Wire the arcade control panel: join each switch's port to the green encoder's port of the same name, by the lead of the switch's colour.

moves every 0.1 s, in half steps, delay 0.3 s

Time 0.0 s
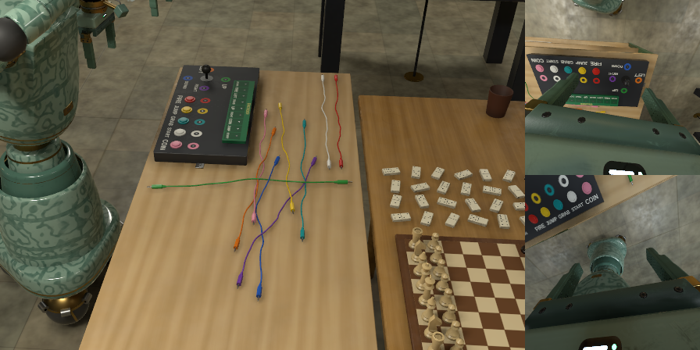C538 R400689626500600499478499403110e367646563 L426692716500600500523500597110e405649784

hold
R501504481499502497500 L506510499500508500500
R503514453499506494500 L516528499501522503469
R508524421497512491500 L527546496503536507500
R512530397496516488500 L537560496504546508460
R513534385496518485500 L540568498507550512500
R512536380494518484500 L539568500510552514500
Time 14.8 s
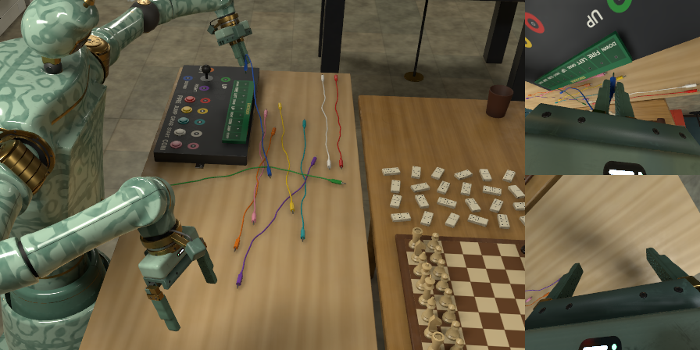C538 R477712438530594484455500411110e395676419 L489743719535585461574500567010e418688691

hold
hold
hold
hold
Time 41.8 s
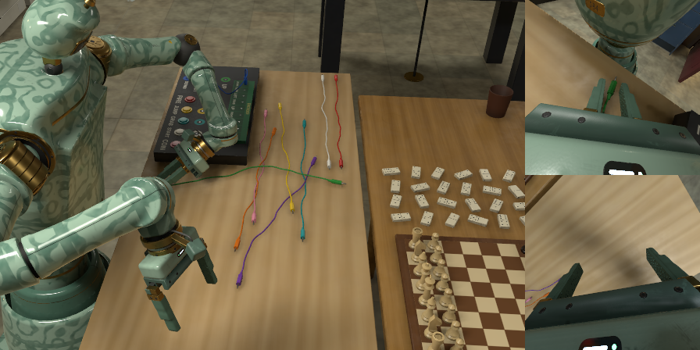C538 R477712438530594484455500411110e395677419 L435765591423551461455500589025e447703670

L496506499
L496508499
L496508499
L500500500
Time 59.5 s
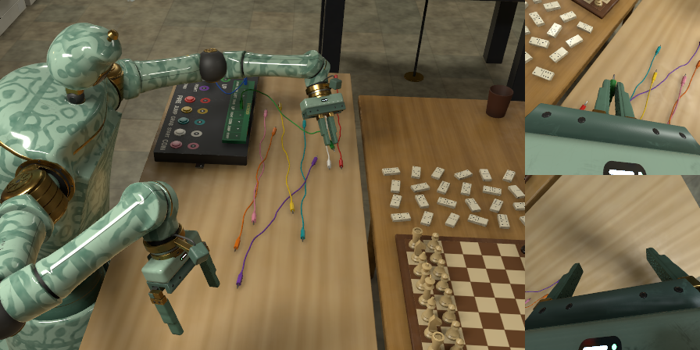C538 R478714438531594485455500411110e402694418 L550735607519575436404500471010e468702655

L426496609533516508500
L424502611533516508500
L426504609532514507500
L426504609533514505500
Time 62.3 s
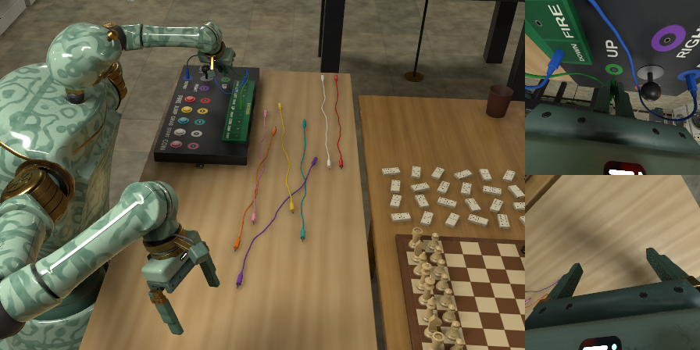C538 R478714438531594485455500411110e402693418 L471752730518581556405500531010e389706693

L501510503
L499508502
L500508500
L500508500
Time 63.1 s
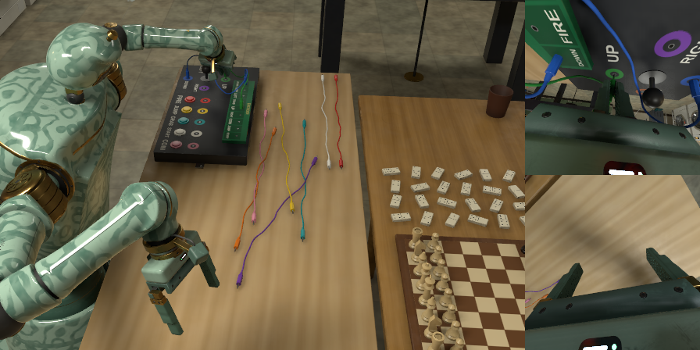C538 R478714438531594485455500411110e402693418 L472755730518581556405500530010e390706693

hold
hold
L500506500
hold
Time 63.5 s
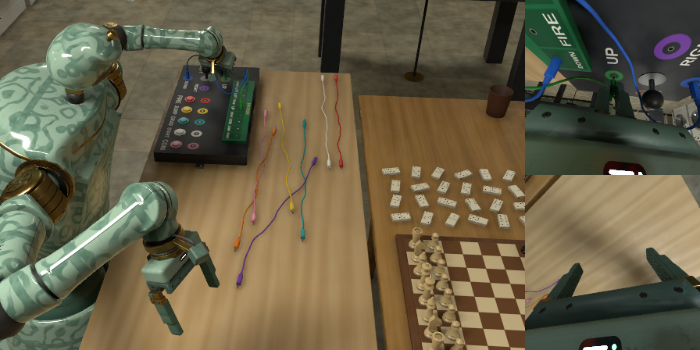C538 R478714438531594485455500411110e402693418 L472756730518581556405500531010e390706693

hold
hold
hold
L500508500
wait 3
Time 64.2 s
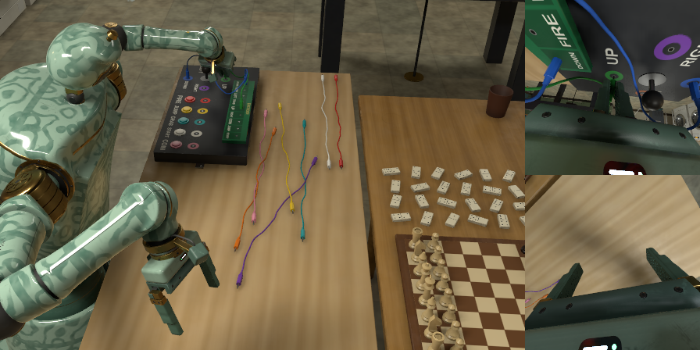C538 R478714438531594485455500411110e402693418 L472756730518581556405500530010e390706693

L500504500
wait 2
L500512500
L500518500
L500524500
L500528500
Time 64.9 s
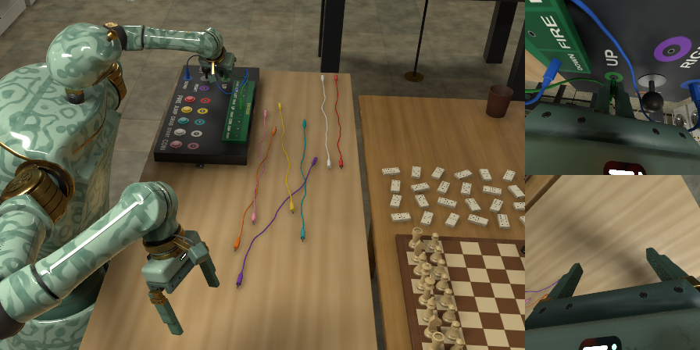C538 R478714438531594485455500411110e402693418 L472756730518581556405500530010e390706693

L500528500
L500520500
hold
hold
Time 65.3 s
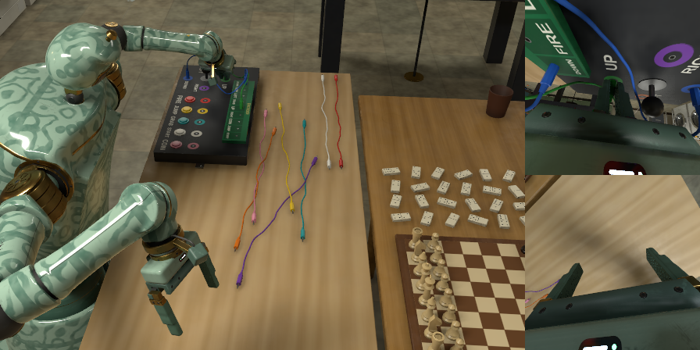C538 R478714438531594485455500411110e402693418 L472758730519580558405500530010e390706693

L500508500
L500498500
L500496500
hold
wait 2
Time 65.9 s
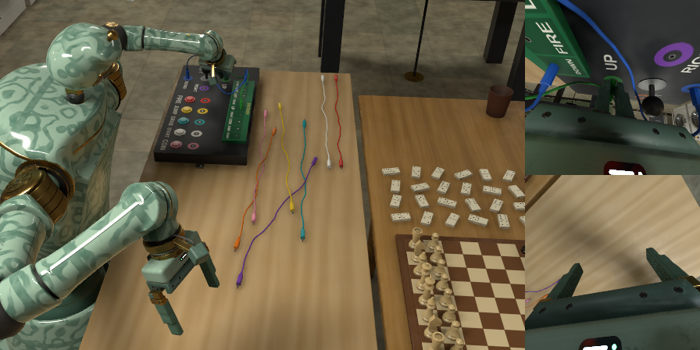C538 R478714438531594485455500411110e402694418 L472758730518581556405500530010e390706693

L500496500501500498510
hold
hold
hold
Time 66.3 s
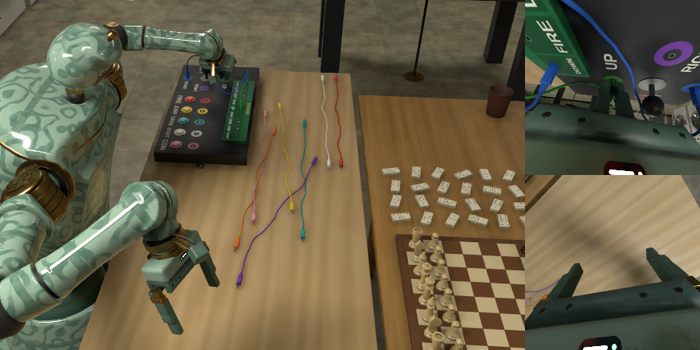C538 R478714438531594485455500411110e402693418 L472758730518581556405500530010e390706693

L497496498
L495480487e491508499
L493462478499500502510
L493444471493500503500
L495428465488498504529
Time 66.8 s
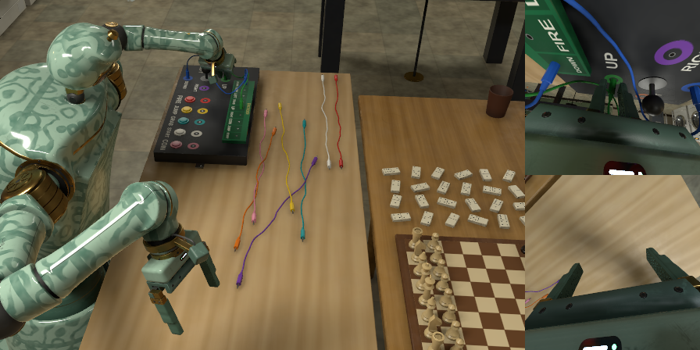C538 R478714438531594485455500411110e402693418 L472757730518581556405501530020e390706693

L498414453479496505500
L504412437473494508500
L510440410469494510500e550484505
L516472385469496510500e552486502
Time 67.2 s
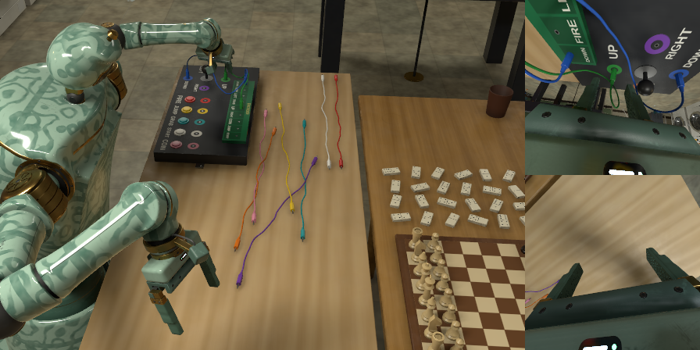C538 R478714438531594485455500411110e402693418 L471746724517584552405501530057e389706693

L517492379470496509500e548486501
L514500384473496508500
L510500407478496507500
L508502435482496505500
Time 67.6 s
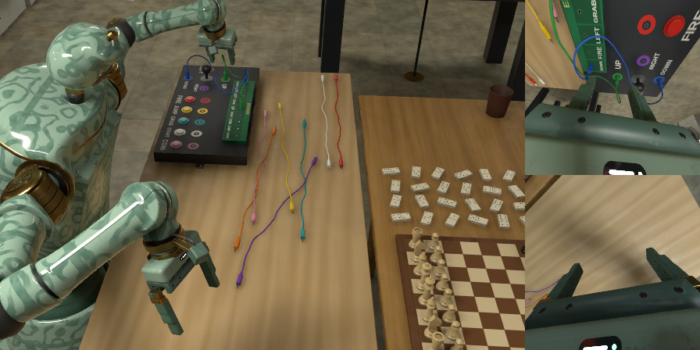C538 R478714438531594484455500411110e402694418 L473732705510594534404501526057e398702694

L504502466
L501500488
hold
L500500500499500502500
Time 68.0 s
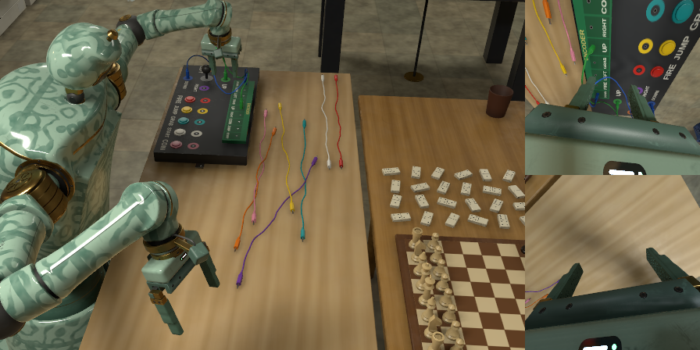C538 R478714438531594485455500411110e402693418 L475733684505598518403501523057e406700694

hold
hold
hold
B496506501
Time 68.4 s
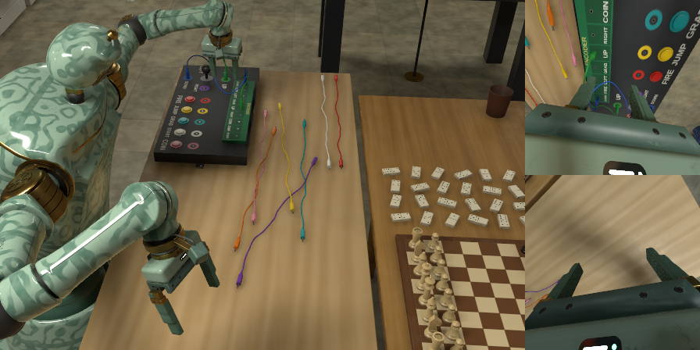C538 R478714438531594485455500411110e402693418 L475733684504598517403500523057e407700694

B489516502
L495500504 B482525503
B478529504
B479528504
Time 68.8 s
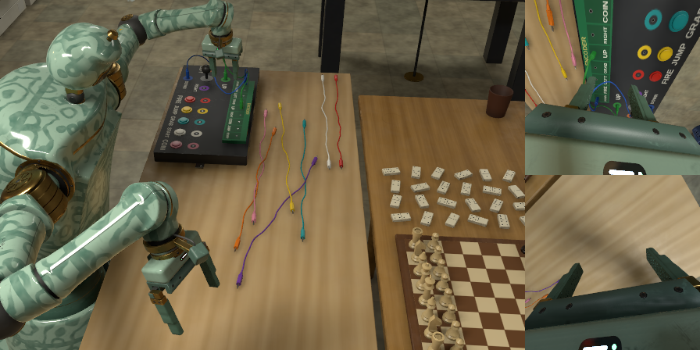C538 R478715439531594485455500411110e401693419 L475732684504598517403500523057e406700695

B484523503
B491513501
hold
hold
